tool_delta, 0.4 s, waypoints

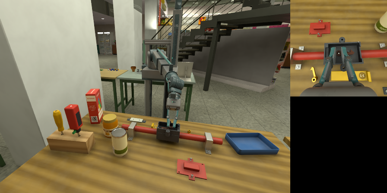R 130 389 570, -18 70 -69, -97 0 24, 15. Base. Camera 485, 0 39 92, 100 0 0

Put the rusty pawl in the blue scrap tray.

R522446467503500497485
